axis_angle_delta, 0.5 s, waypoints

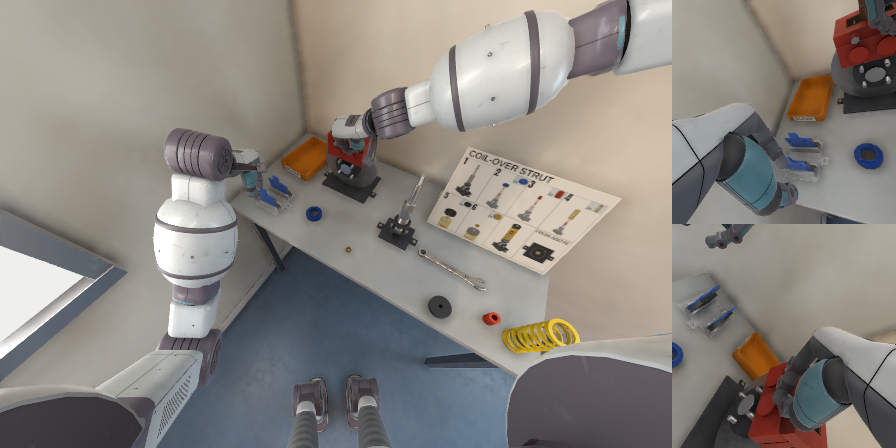R 730 -92 250, 39 -18 -90, 61 79 10, 0, tips 17 52 150, 30 55 148, 9 55 80. L 609 193 223, 0 0 -100, -100 0 0, 12, tips 21 -35 154, 23 -80 155, 8 -55 93. Base. Camera 155 -6 717, 54 -4 -84, -7 -100 0

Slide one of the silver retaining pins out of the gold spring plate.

right position: 0.5 0.1 0.1; rotation: -0.41 -0.90 -0.13 0.3; gripper: 1.8; thumb: 0.4 -1.9 0.3; index: -0.8 3.5 0.7; middle: 0.0 0.0 1.3
left position: 0.1 0.1 -0.1; rotation: -0.17 0.98 0.07 0.1; thumb: 0.0 0.0 0.0; index: 0.0 -0.1 0.0; middle: 0.0 0.0 0.0
base: 0.0 0.0 0.1
